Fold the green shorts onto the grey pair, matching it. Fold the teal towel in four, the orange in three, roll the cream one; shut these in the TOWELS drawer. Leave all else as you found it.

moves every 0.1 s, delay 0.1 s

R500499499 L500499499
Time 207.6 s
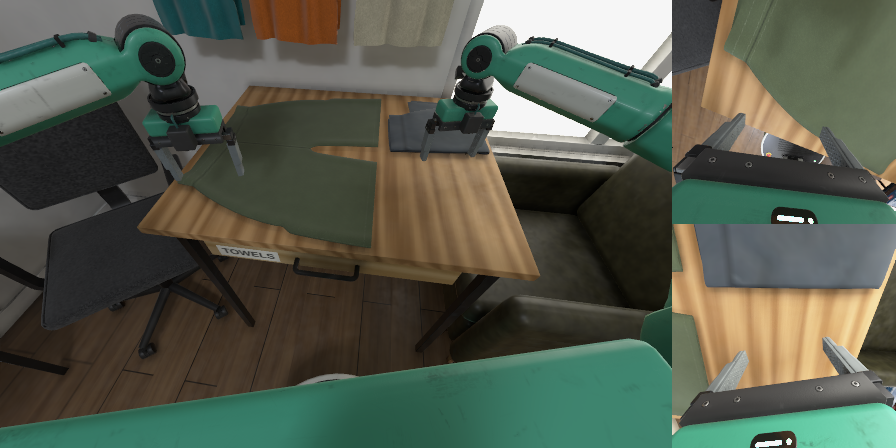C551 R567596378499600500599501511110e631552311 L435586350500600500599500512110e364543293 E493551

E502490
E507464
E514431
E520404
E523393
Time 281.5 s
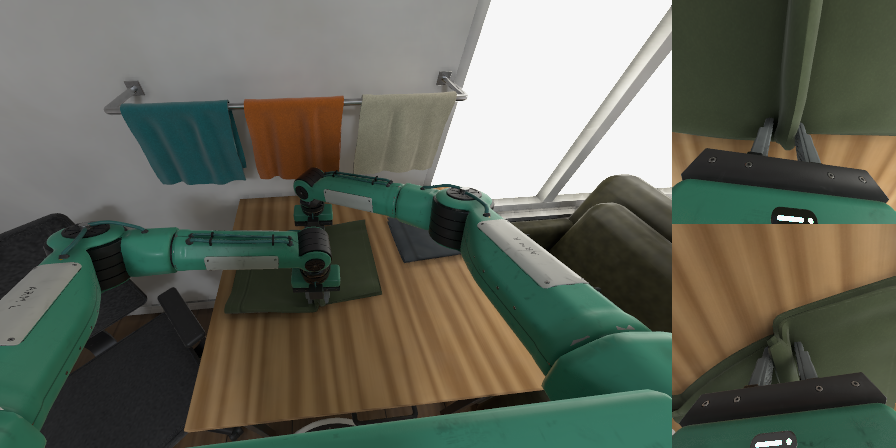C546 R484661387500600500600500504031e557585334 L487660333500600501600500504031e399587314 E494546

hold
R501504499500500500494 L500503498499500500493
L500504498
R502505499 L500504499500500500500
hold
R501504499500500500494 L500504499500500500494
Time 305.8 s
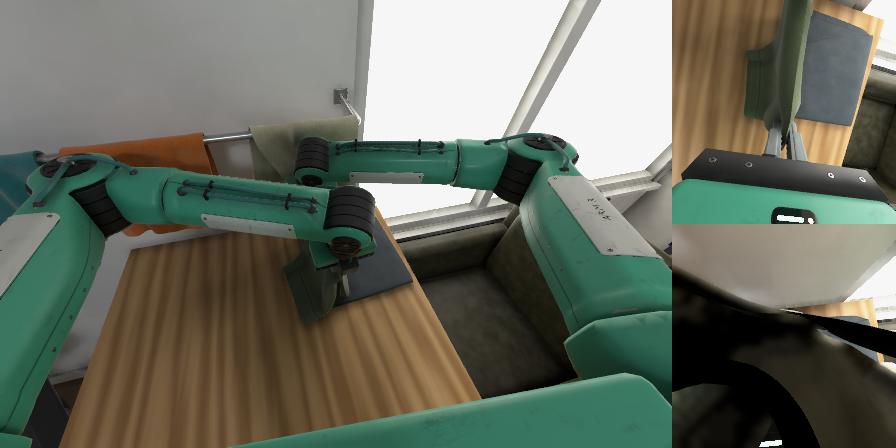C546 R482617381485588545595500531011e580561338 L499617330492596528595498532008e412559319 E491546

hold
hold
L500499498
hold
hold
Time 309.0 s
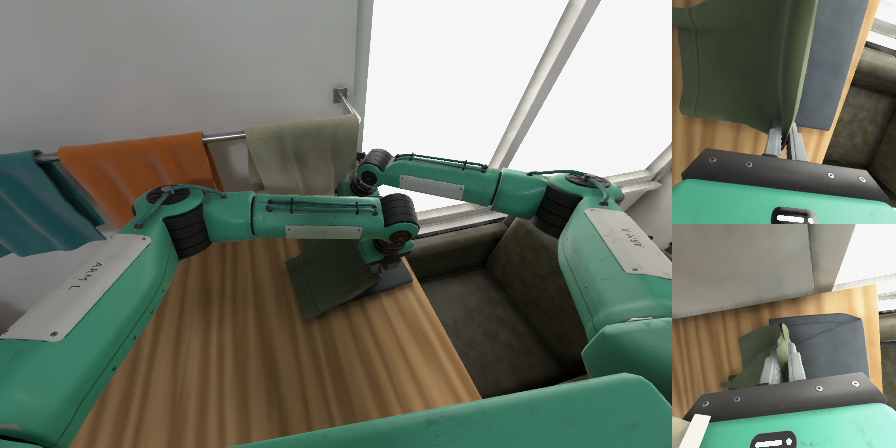C546 R508639395467591525592525531011e602576329 L525639343496599515595499532008e437575320 E491546

R511511504495498503500 L512510503498500499500
R512510504495498503500 L512510504497500499500
R512510504494499502500 L512510503497500498500
R511510503494499502500 L511509503497500498500
R509509503495498502500 L510509503497500499500
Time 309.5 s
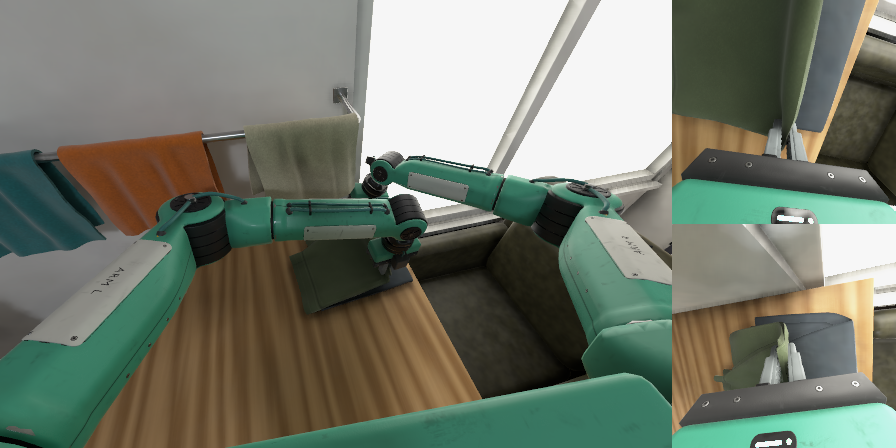C546 R514644397462591516590532531011e603579327 L531644345497599510595499532008e443578320 E491546

R509509503495498502500 L509509503497500499500
R508507502495498502500 L509507502498500499500
R507505501496499502500 L507505501498500499500
R505504500497499502500 L505504500498500499500
R502502500498499501500 L503502499
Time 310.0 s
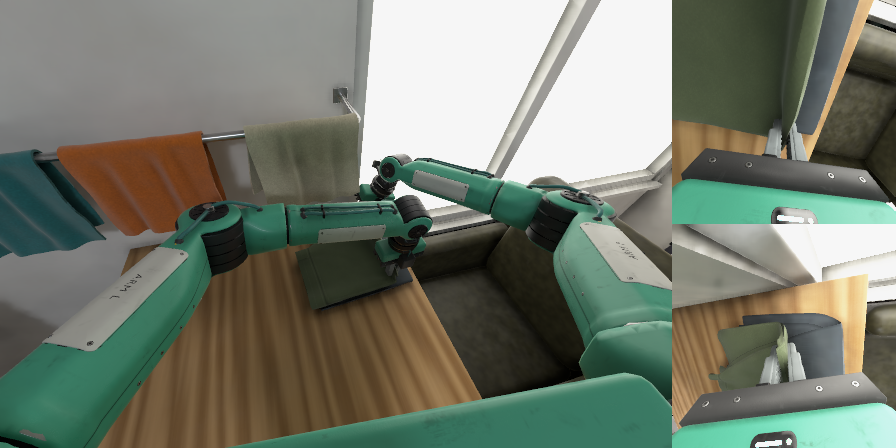C546 R519649399458591506587538530011e602583327 L536649347499600505595500532008e449581318 E491546

hold
hold
hold
hold
hold
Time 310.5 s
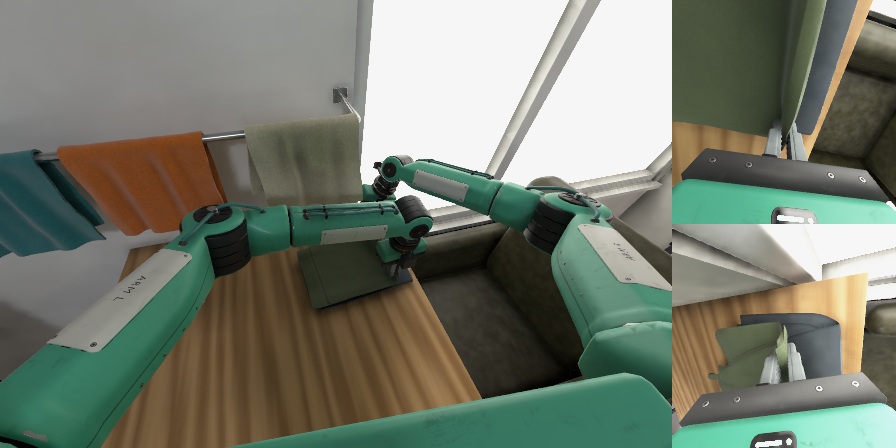C546 R519650399457590504587540530011e602583327 L537650347499600504595500532008e450582318 E491546

hold
hold
hold
hold
hold
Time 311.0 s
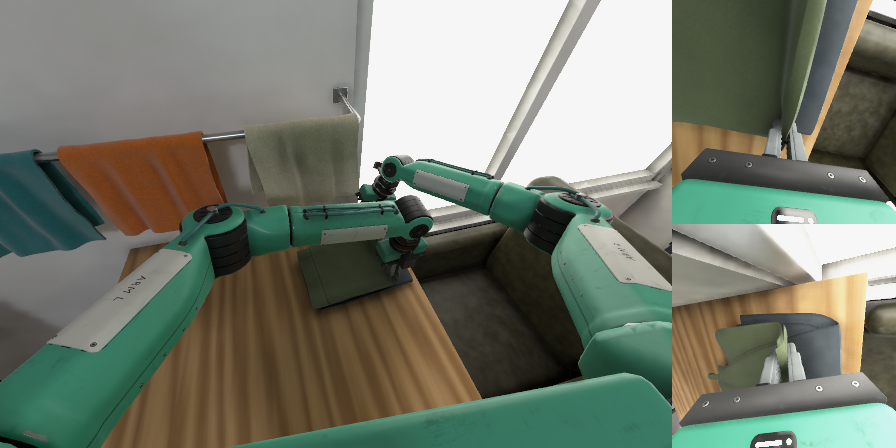C546 R519650399457590504587540530011e602583327 L537650347499600504595500532008e450582318 E491546

L499499499
hold
hold
hold
hold
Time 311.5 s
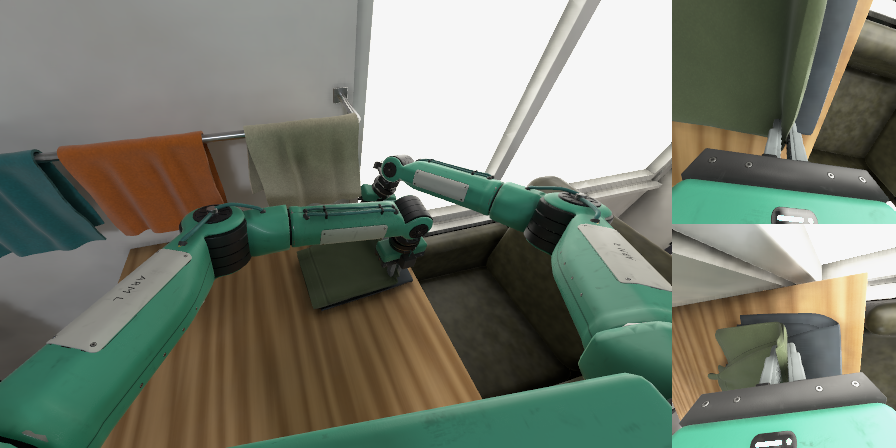C546 R519650399457590504587540530011e602583327 L537650347499600504595500532008e450582318 E491546

hold
hold
hold
hold
R501499499499500501500 L501499499499500501500
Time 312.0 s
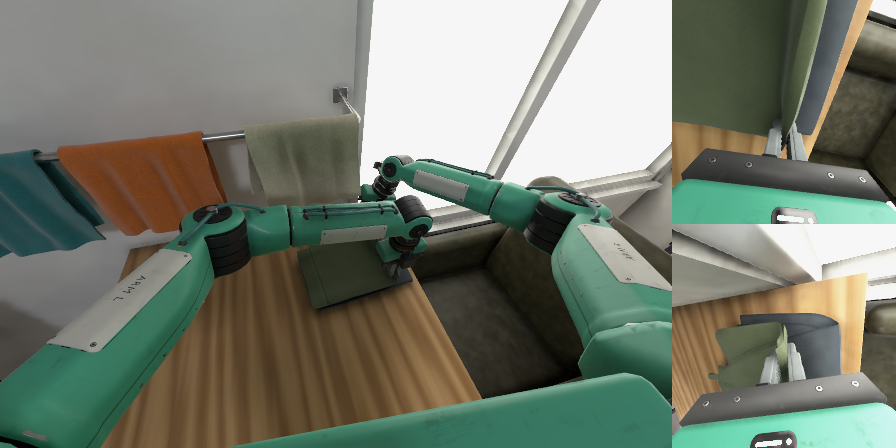C546 R519650399457590504587540530011e602583327 L537650347499600504595500532008e450582318 E491546

R503500499498500502500 L502500499499500502500
R504501499498499503500e498501501 L503501499498500503500
R505502499498499503500 L504502498498500504500
R505501500498499503500 L505502498498500504500
R506502499498499504500 L505502499498500503500
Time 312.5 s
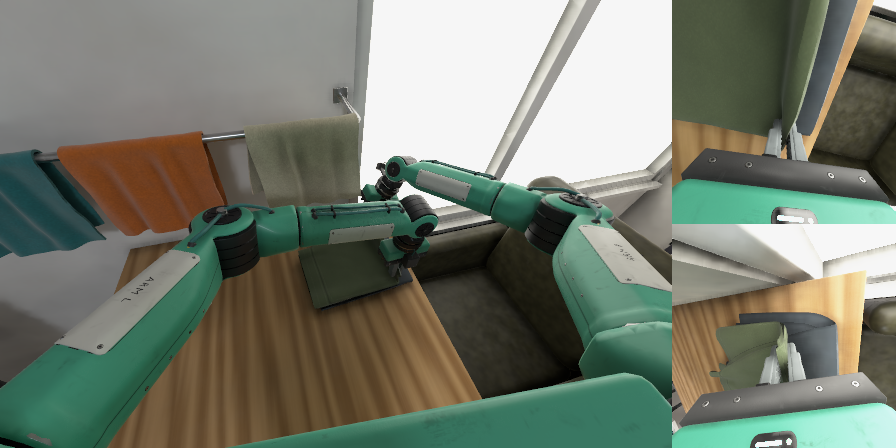C546 R522651399453588501585545529011e602584326 L539651347494600501595506532008e456582317 E491546

R505501499498499504500 L505501499498500503500
R505502499498500503500 L505501499498500503500
R504501499498500503500 L505501499499500503500
R503500499498499502500 L504501499499500503510
L503500499499500502505
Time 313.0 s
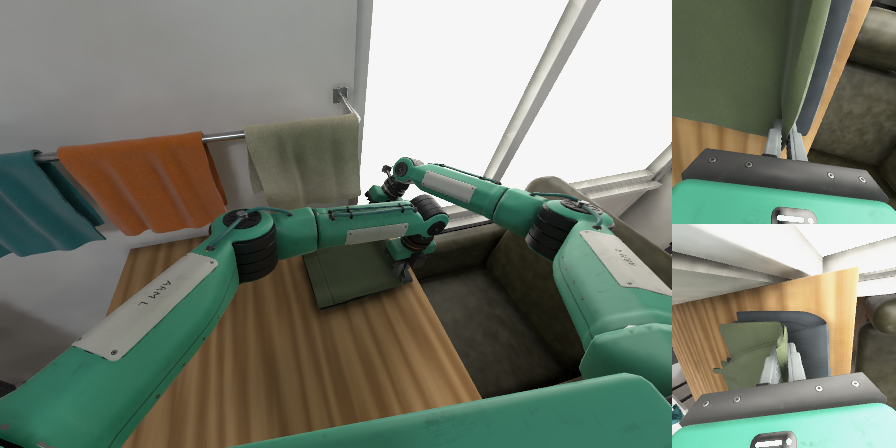C546 R524652399447585497581551528011e603587325 L542652347488599497594513532008e464582315 E491546

R500499499 L502499499500500500510
R499499499500500500500 L501499500
L501498500500500500522
L502498499
L501497499
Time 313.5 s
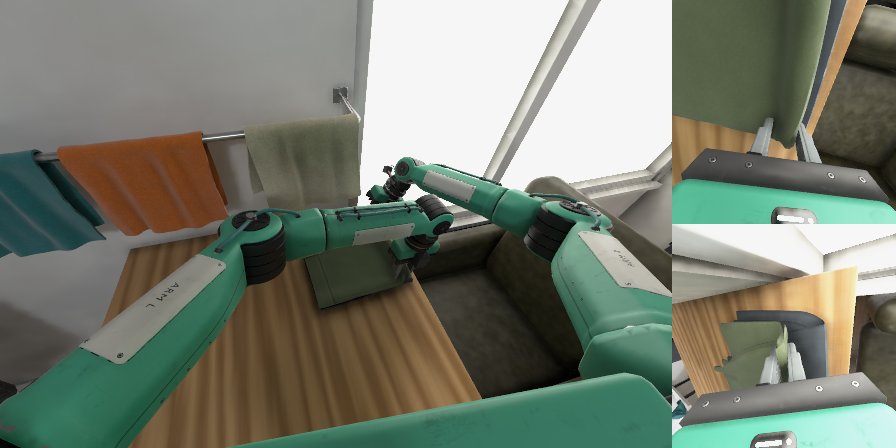C546 R525652399447585496581552528011e603587325 L543652348487599496594514531041e466582314 E491546

R500499499499500502500 L501493499500500500497
R500499499498500504500 L502487499
R500499499498499506500 L503482498
R501499499498499506500 L503478498e503487502
R501500499498499506500 L503476497e502485502
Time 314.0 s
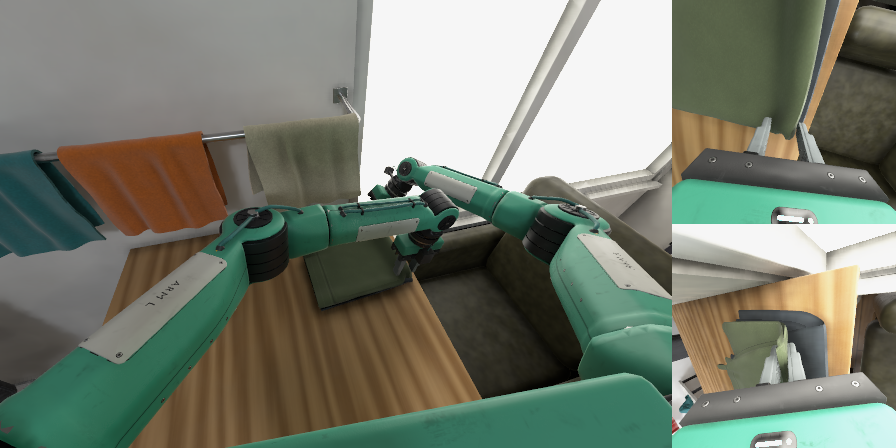C546 R525653399441581493577558528011e603589324 L545647348487599496594514531038e467578315 E491546

R501500499498499506500 L502476497
R500499499498499505500 L502478497500500500503
R501499500497500504510 L501479496
R501499499 L497482492501500499500
R501499499500500501508 L491485488501501498500
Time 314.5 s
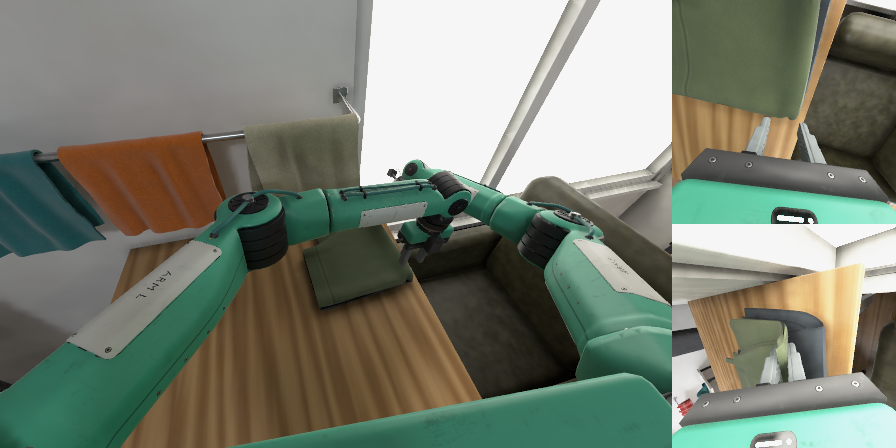C546 R526653400434575489571566525021e601592324 L546635346487599497594514531041e465573316 E491546

R500498499 L485487484500502497500
R501498499500500500511 L482487482500502497500
R501497499 L480488480500502497500
R504498500 L480489479500502496500e470496506
R507494501 L479489479500502496500e469496505
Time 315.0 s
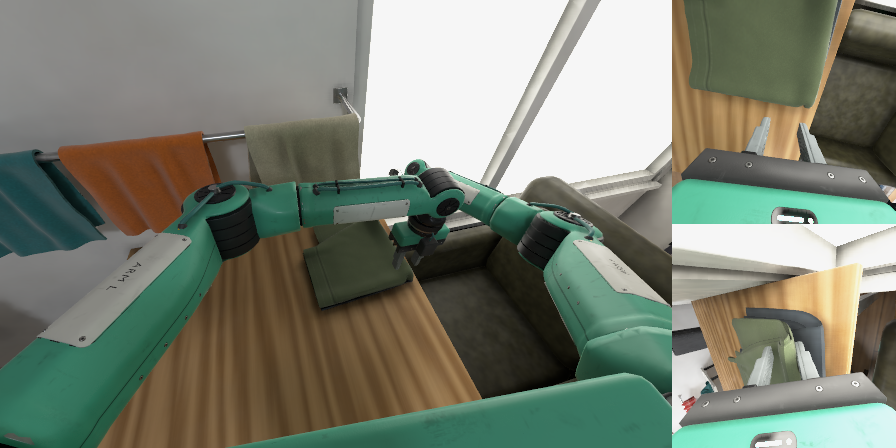C546 R526652400434574489570567525033e602592324 L538629338492600498596508528041e450571320 E491546

R512489501 L478489479501502497500e471499503
R515485501 L479490479501502497500
R517483502 L481491481500501497500
R516485503 L484493485500501497500
R512488502 L488494488500501498500
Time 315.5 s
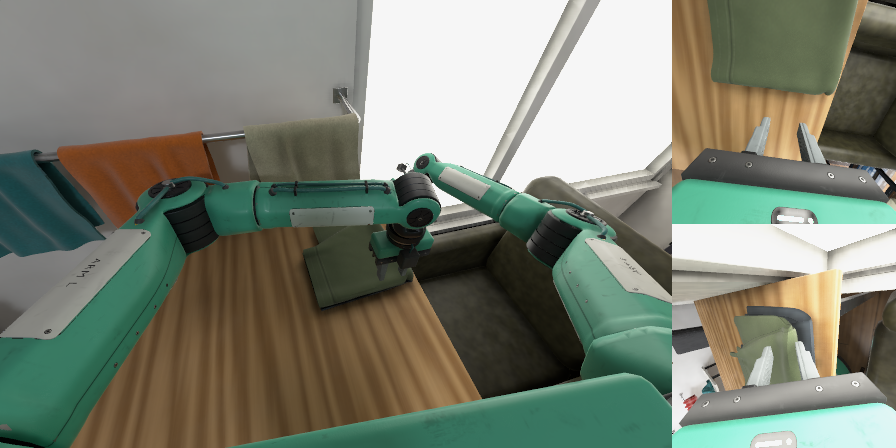C546 R534646401434574489570566525034e606589323 L528624328499600500597501525041e435571321 E491546

R506493500 L493497492
R502497499
hold
hold
hold
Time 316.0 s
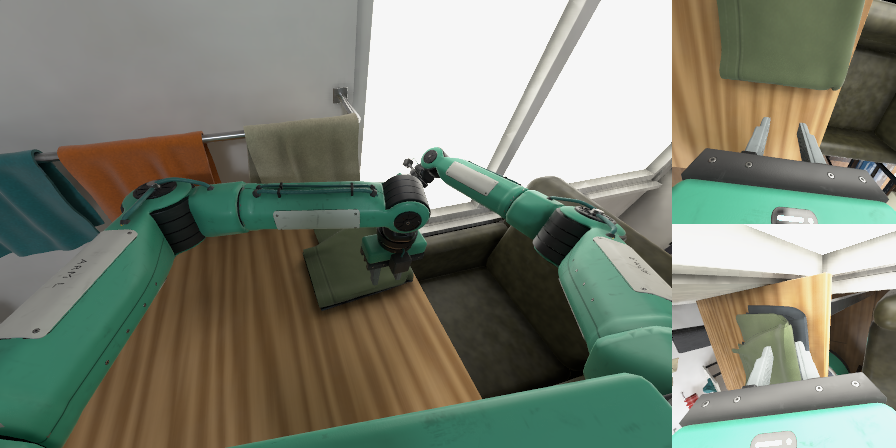C546 R537644402434574489570567525034e607588323 L525623325500600500597500525041e433571321 E491546

hold
L499499499
R498499499
hold
L498499499
R499498498
hold
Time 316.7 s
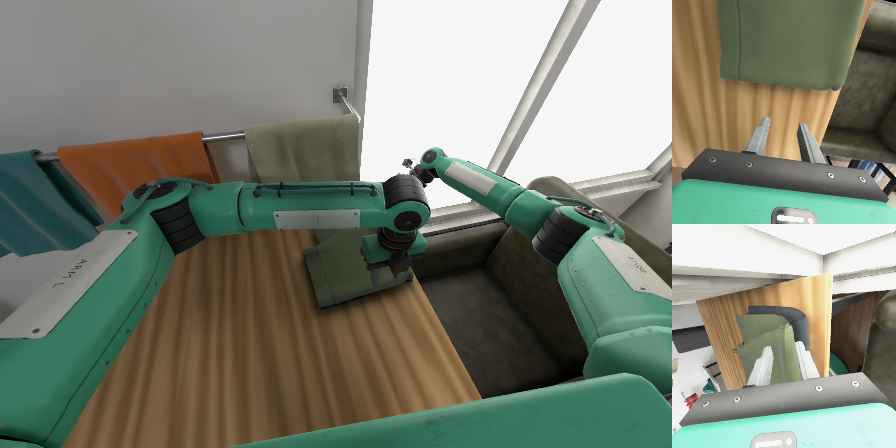C546 R536644402434574489570566525034e607588323 L525623325500600500597500525041e433571321 E491546

R500496498 L497499497
R502492498 L492498493
R504487498 L486498489
R506483497e505490500 L481498486
R507481496 L477497484
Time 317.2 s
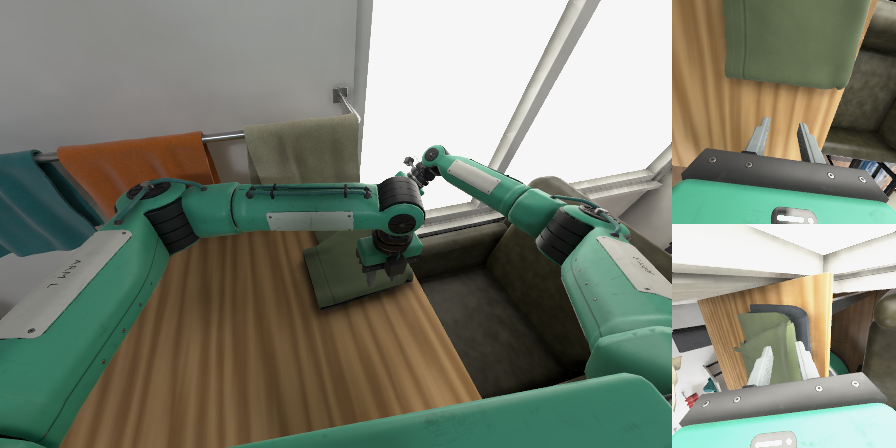C546 R537642401434574489570566525034e608587322 L522622323500600500597500525041e430571321 E491546

R507480496 L475497482
R508483493500500498500 L473497480
R510484488501500495500 L471497479
R512485483502501493503 L469497478
R514485478502502492500 L468496477e470499493
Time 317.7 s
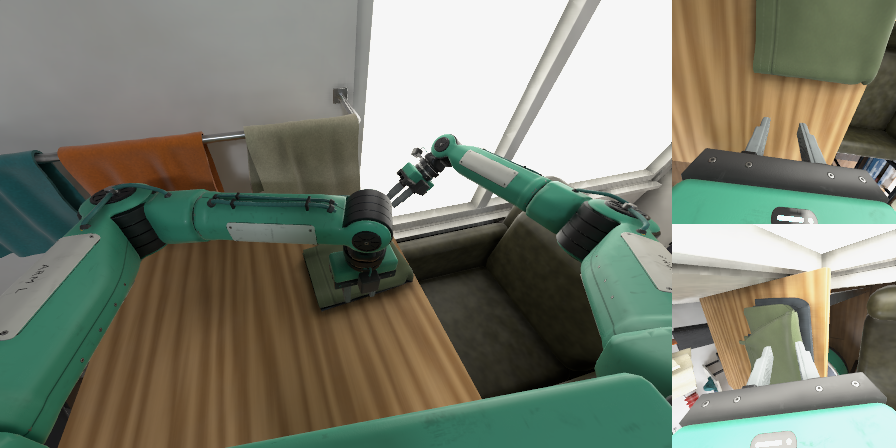C546 R543632398437577490573563526035e617580318 L507621313500600500597500525041e414573318 E491546

R516486475502502491500 L467496477e469497492
R517485473503501491500 L468497477e470498491
R517485472503501490500 L468497477
R517486471502502490500 L469497478
R517486471502502490500 L470497479
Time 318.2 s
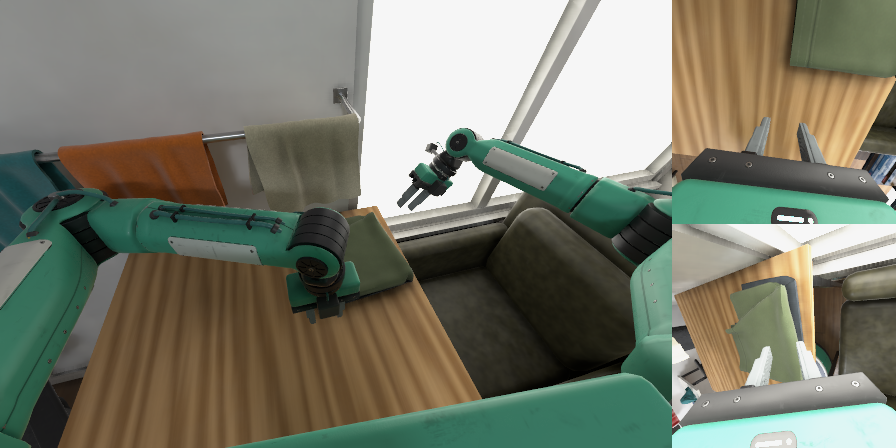C546 R551625384451587496584548526037e631573308 L490620301500600501597500525041e398571313 E491546

R517488471502501490500 L472497480
R515488473502501490503 L474497481
R514489476502501491500e512486488 L476497483
R512491480502502492500e509490490 L480498486
R510492483502502492500e506493493 L484498489
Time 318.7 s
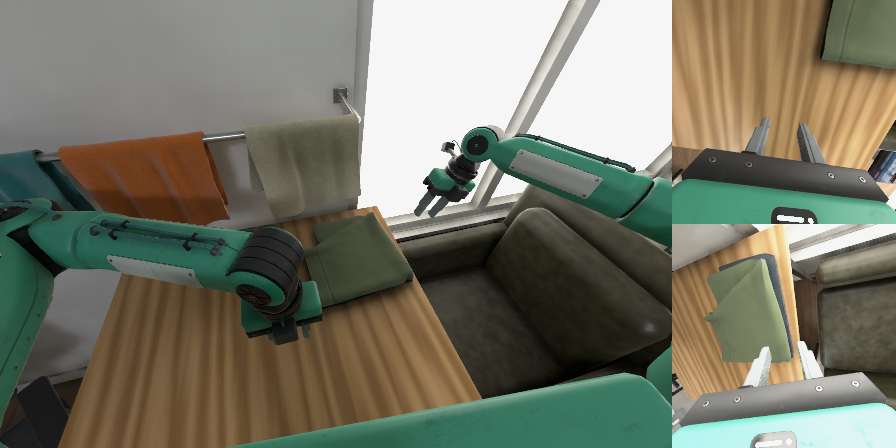C546 R560619371467594501592532525040e640566300 L477618292500600500597500525041e385571307 E491546

R506495488501501494500 L489499492
R502497495
hold
L500499499
hold
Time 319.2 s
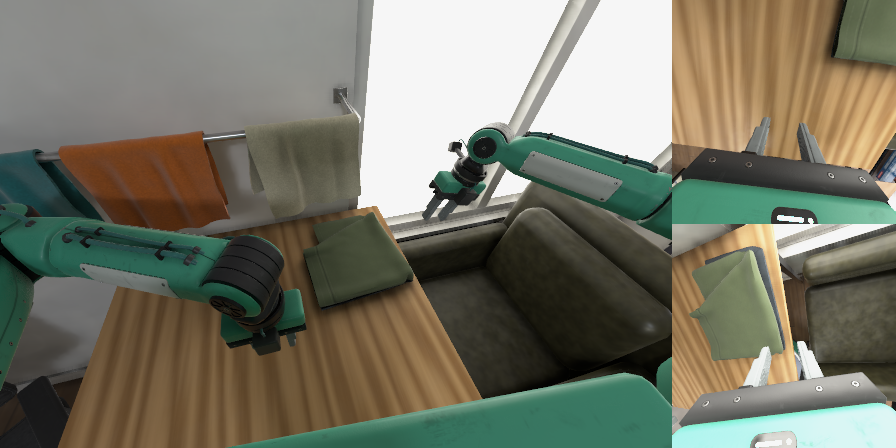C546 R562618367473596502594525523040e641565299 L473618290500600500597500525041e383571306 E491546

R499498498 B499502500
B495507501
B490514503
B485522504
B481530505
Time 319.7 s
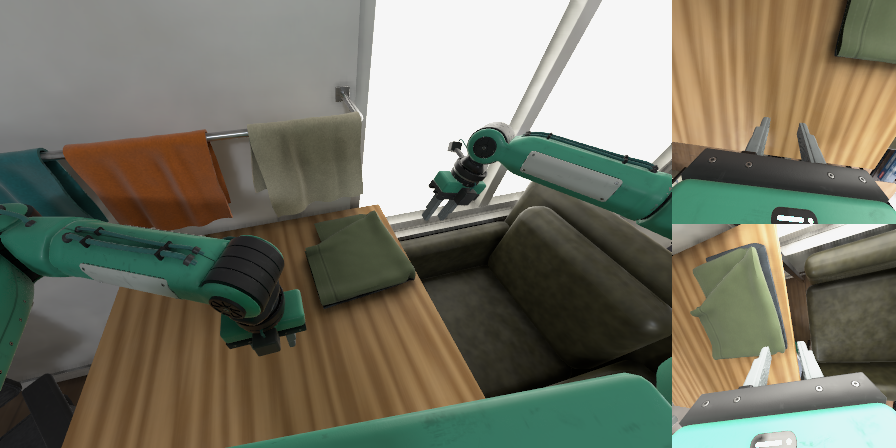C546 R562618366473596502594526524040e638565297 L472618289500600500597500525041e380571303 E491546

R498498498 B476537506
B472543507
B468548507
B465553508
B463555509
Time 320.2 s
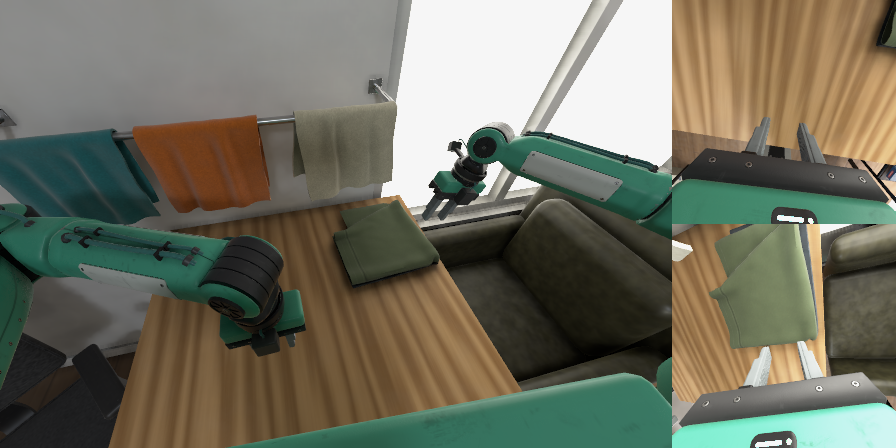C546 R562618366473596502594526524040e638565296 L473618289500600500597500525041e379571302 E491546

B462557510
B461559510
B462559509
B462558509
B464555509
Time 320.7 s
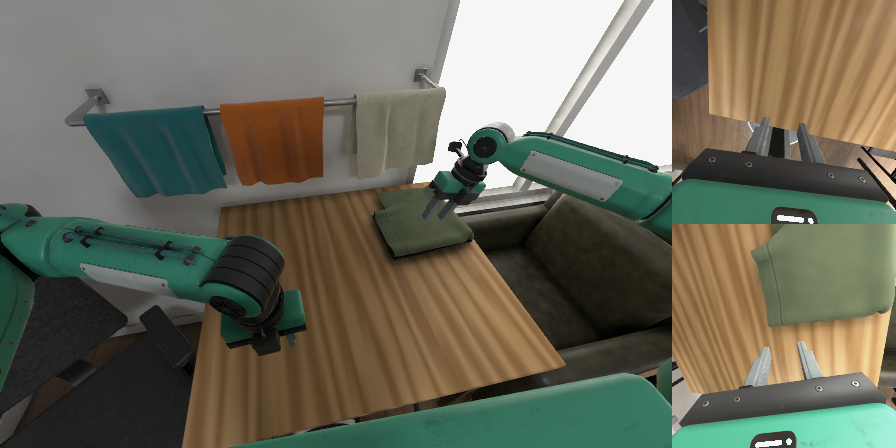C546 R563617367473596502594525524040e638565297 L473618289500600500597500525041e380571303 E491546

B465552509
B468547508
B472542507
B476537506
B480530505
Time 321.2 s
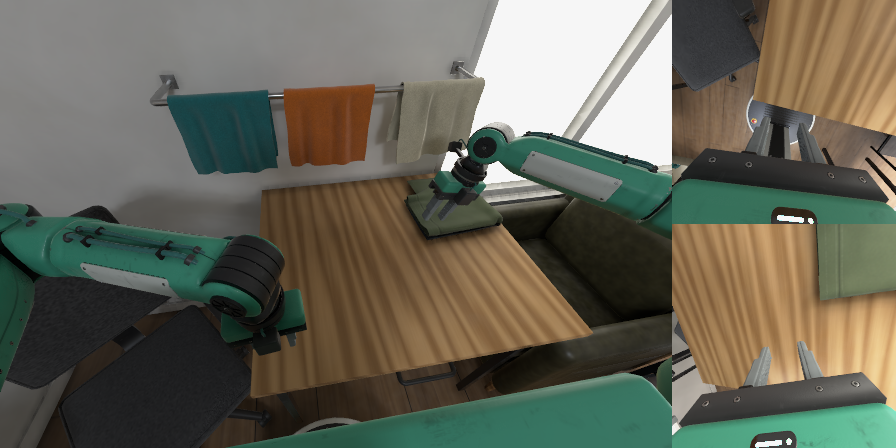C546 R563617367473596502594525524040e639565298 L473618290500600500597500525041e381571305 E491546

B485523504
B490515502
B496507501
hold
hold
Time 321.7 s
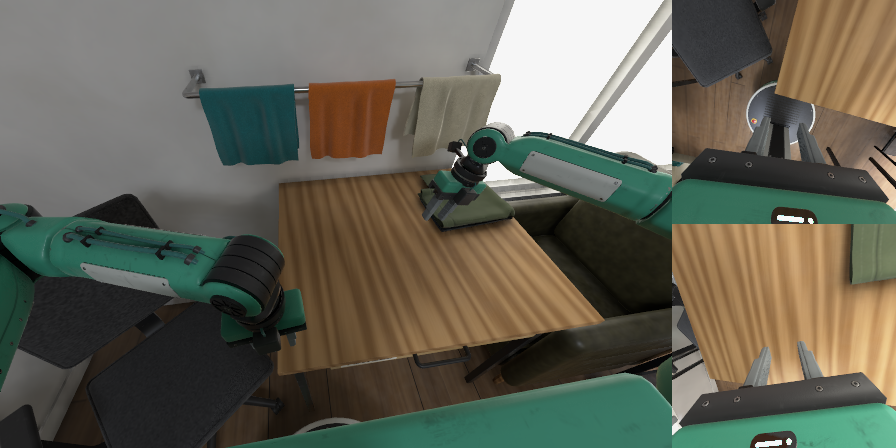C546 R563617367473596502594525524040e641565299 L473618290500600500597500525041e383571307 E491546

hold
hold
hold
hold
hold
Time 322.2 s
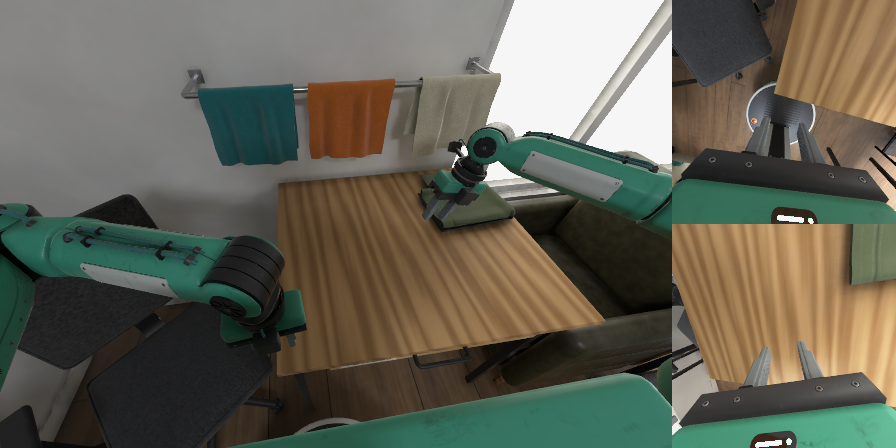C546 R562617367473596502594525524040e641565299 L473618290500600500597500525041e383571306 E491546

hold
E510495
E526486
E537480
E532483
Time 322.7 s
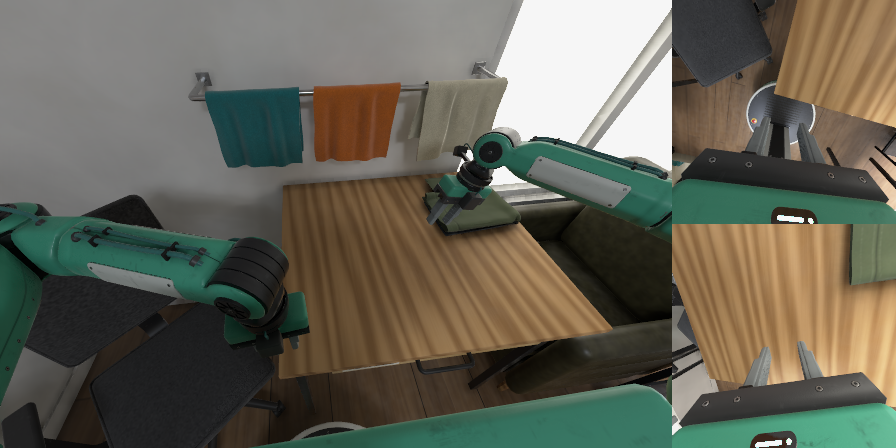C545 R567618364473596503595525520040e643565293 L475619290500600500598500521041e386571310 E494545

hold
hold
hold
hold
hold
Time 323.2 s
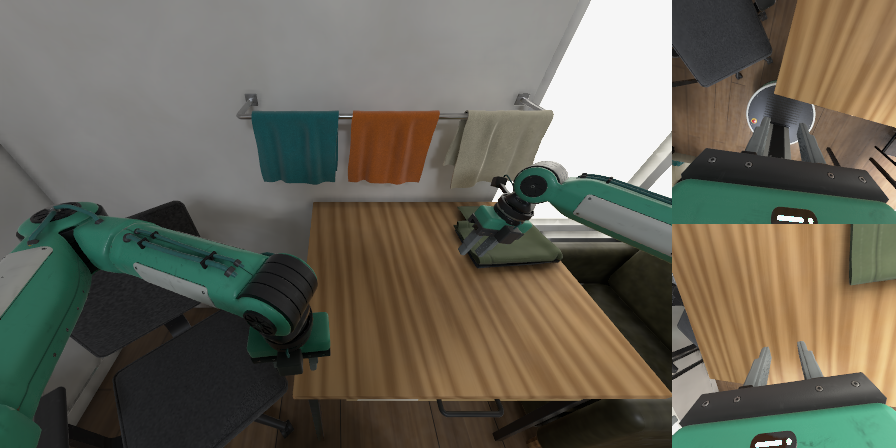C541 R582619355474596506596525510040e650566276 L482620292500600500599500510041e396573321 E500541

hold
R495498502503499497503 L496499505503502503500
R492498505507498494504 L494499511506503506503
R489498507509498492500 L492499515507504508500
R487498508509498492500 L491498518507504508504e505480504
R485498510509497491500 L489498521508505508500e503476503
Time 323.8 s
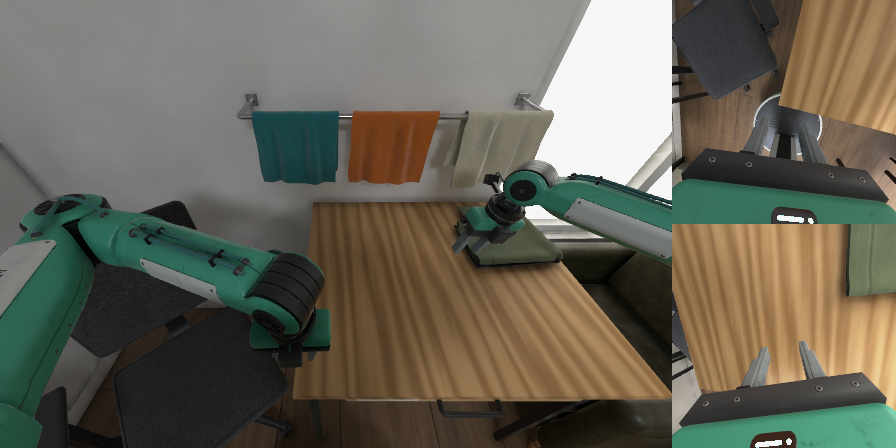C541 R578619358484597516598514515044e648566280 L480620298490599509599510505045e398567323 E500541

R483498511510497491503e489499518 L489498523509505509500e504472503
R482497512510497490500 L488497525509505510500e505466503
R480495513511497490500 L488496527509505510503e505464502
R479499512511497490500 L487498528509505510500e505475500
R478498514511497490503 L487497530510505510500e504476500
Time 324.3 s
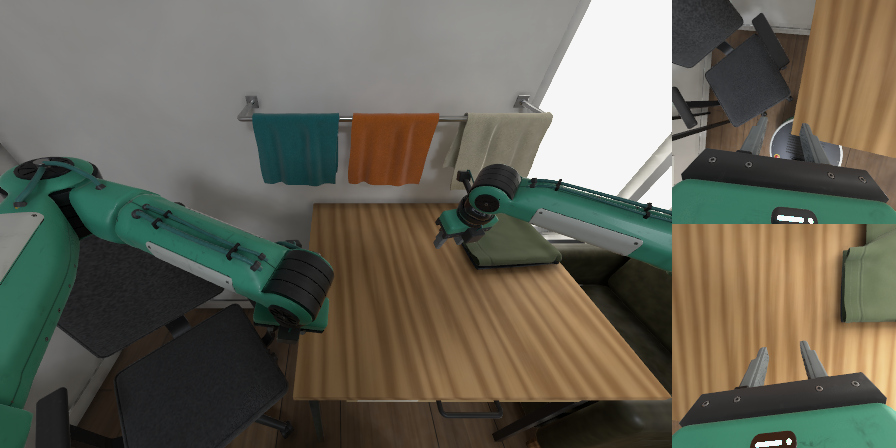C541 R570620365498595532598495521047e643566288 L474620311476594525597525499048e400555324 E500541

R477496515511497490500 L486496531510505510500e508472498
R475494515512497489500 L486495532510506511503e510466498
R475496514512497489500 L486496533510506511500e509473498
R475494516512496489504 L486495534511506511500e507482499
R475496516512496489500 L486496533510506511500e504492500
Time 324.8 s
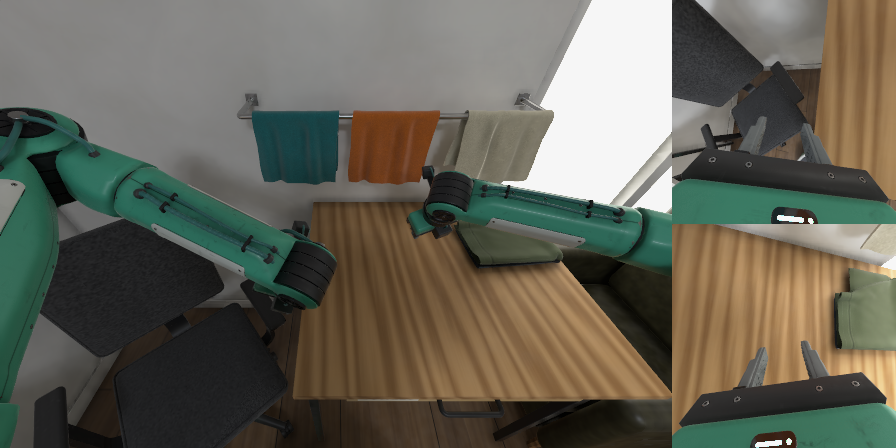C541 R558617373513585551593472523054e632566300 L467617329462581544590544496051e405539323 E500541

R474496516512497489500 L487496534510506511504e505492500
R474495515512497489500 L487496534511506511500e506492500
R475495514512496489503 L488495533511506511500e507493500
R475495514512496489500 L488494532510506511500e507493500
R476495514512497489500 L489495531510506511503e507494501
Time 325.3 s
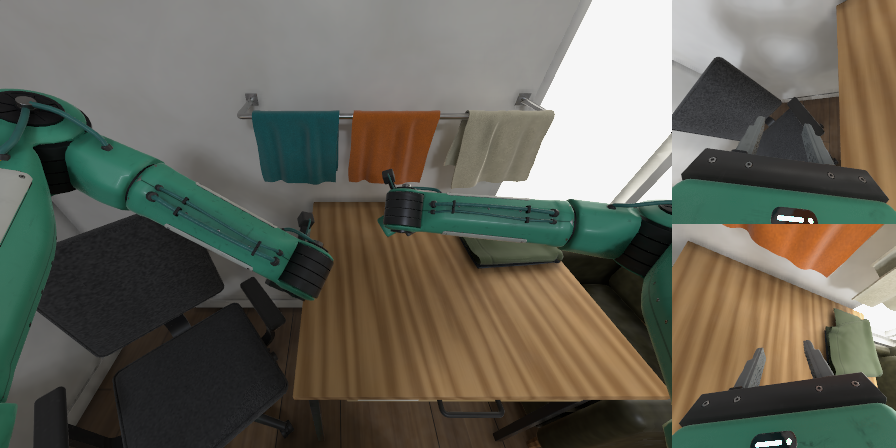C542 R543615383526566570582446520057e615566314 L460615349452560564577564497055e409533323 E500541

R476495514512497489500 L489495530510506510500e508496501
R477495513512496490503 L490495529510506510500e509496501
R478495512512496490500 L491495528510505510500
R480495512511497490500 L493495526510505510500
R482496511510497490500 L494496524509506510500
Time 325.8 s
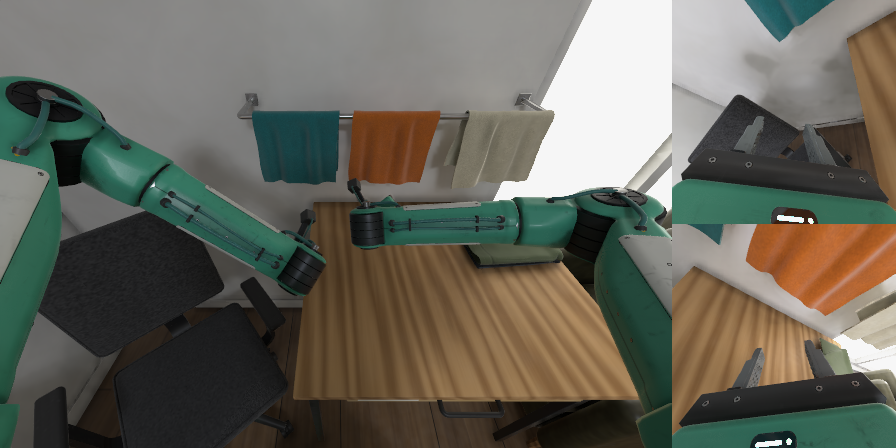C542 R532613391533544584568428511060e600566322 L455613365450538578563578503058e413531324 E500541

R484496510510497490500 L495497522509506510503
R484496510511497491500 L495497521509505510500e514500503
R484496510511497491503 L496496522509505510500e514503504
R483497510511496490500 L496496523510506510500e506509504
R483497510511496490503 L496497522510506509500e499516504
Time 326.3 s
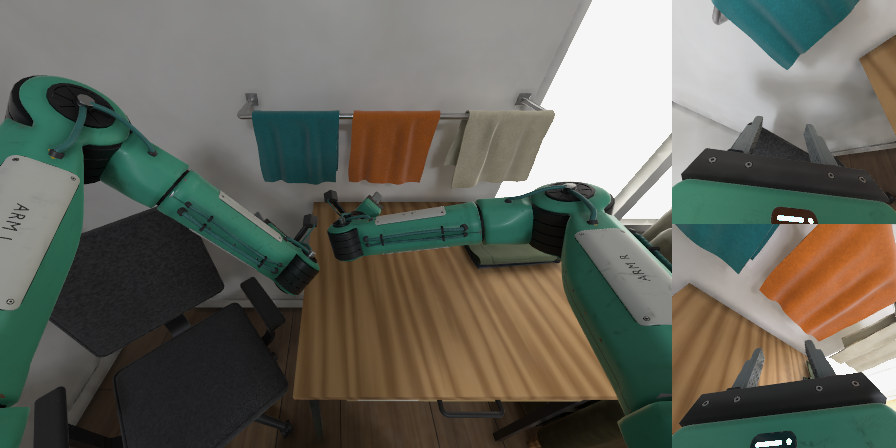C542 R523612397533520592554416499063e588567326 L452611378453514587548587511061e419533325 E500541

R483497510511497490500 L495498522509505510500e495520504
R483496510511497490500 L495497523509505510503e495521504
R483497510511497490500 L496497522510506510500e494519503
R483497509511497490500 L497497521510506510500e496521503
R483497509511497490500 L497497521509506510500e495520502
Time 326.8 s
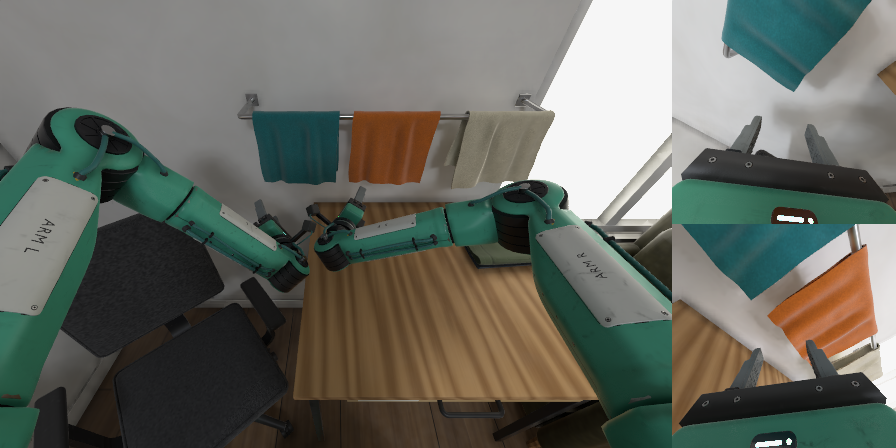C542 R515611403530498595539409486064e578568328 L451611389461493592534591522064e417540326 E500541

R484497509511496490503 L497497521509506510500e495521502
R484498508510496490500 L497498520509505510500e493521501
R485497508510497490500 L498497519509505510503e495521501
R485497508510497490500e482514499 L499498518509506510500e496520500
R485496508510497491500e487519498 L499497517509506509500e494520501
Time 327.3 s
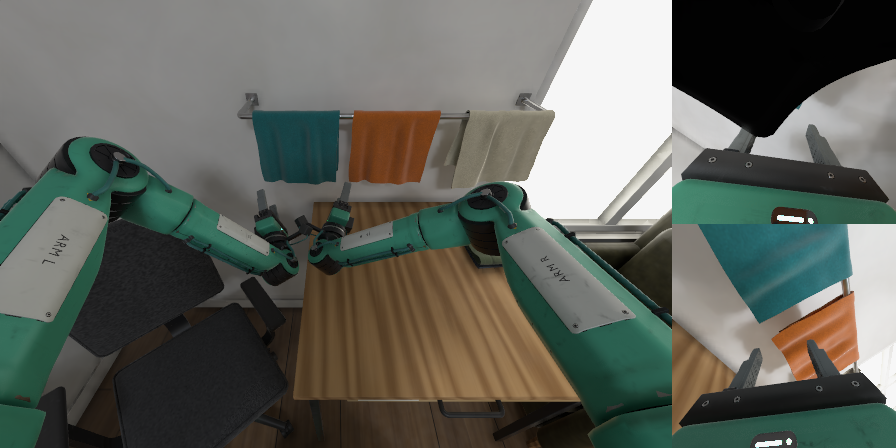C542 R506610408522474594522407470067e566570329 L449609401473471592520592535067e413550327 E500541

R487498506510497491500e489522497 L499498516509505509500e495521500
R487498506510497491503e490520496 L499499515508505509500e495521499
R488498506509497491500e488516497 L500498514508505509500e495520499
R489498504509497492500e488515497 L500498512508504508503e495520498
R490498503509497492500e488513497 L499498511507504508500e495520498
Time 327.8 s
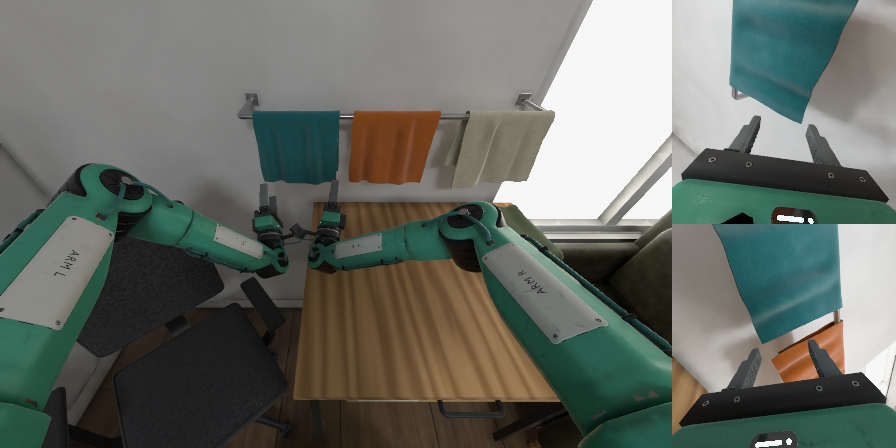C542 R499609412511455589509411454070e560579328 L448609410487454588508588548067e410560327 E500541

R492498503508498493500e490514496 L499498510507504508500e495518497
R492498503507498493500e493516495 L500498508506504508500e495518498
R493498502507498494500e495516495 L501498506506504507500e496517497
R497499500504499496500e496512497 L501498503e498512498
hold
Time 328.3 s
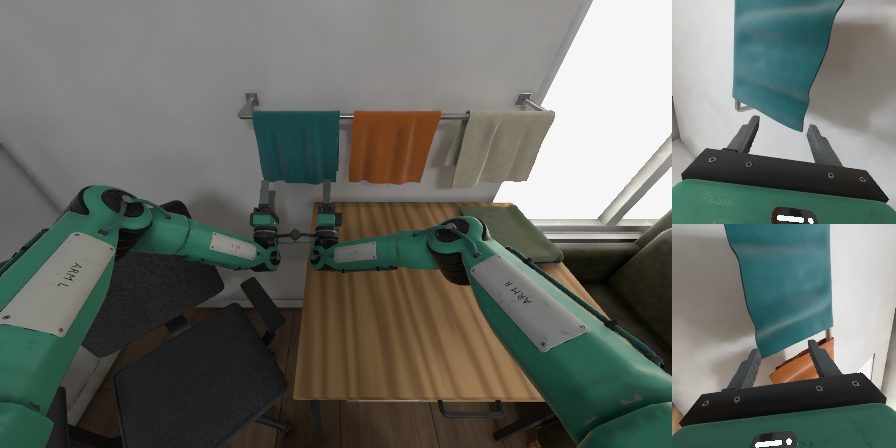C542 R494608415501443582500418443070e557586326 L448609415500443582500582557070e407568325 E500541

hold
hold
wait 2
R502499499
R503499499 L502498499
hold
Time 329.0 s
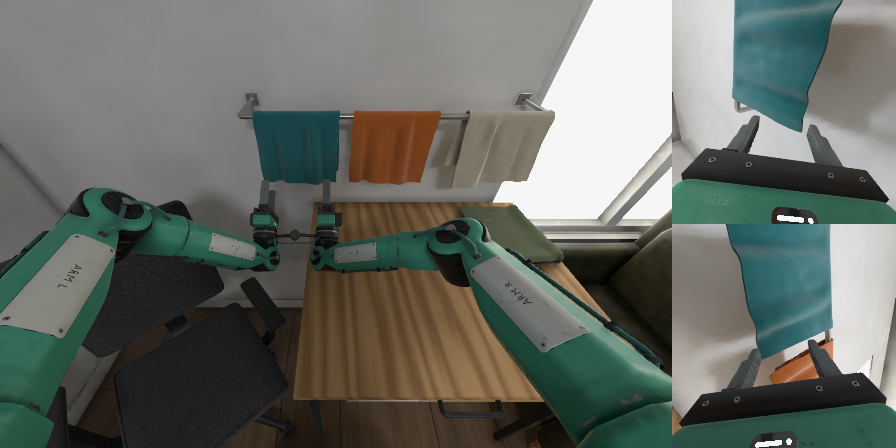C542 R495609415501443582499418443070e557587326 L448609415500443582501582557070e407570325 E500541

hold
hold
R501499502 L501498502
R501499506 L500498505e500508499
R502499509 L500498508e499510498
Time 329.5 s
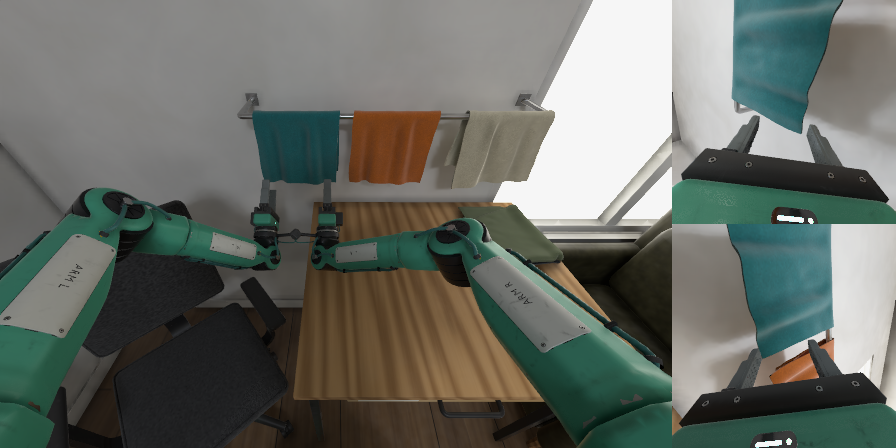C542 R495609416500443582499418443070e556587326 L448608416500443582501582557070e407570325 E500541

R502498510501499500500 L500498510e501512499
R502498512 L501498512e501513498
R502499514500500500500 L501498513e501516498
R502499514 L500497514e502516498
R502499513 L499497513e502516498
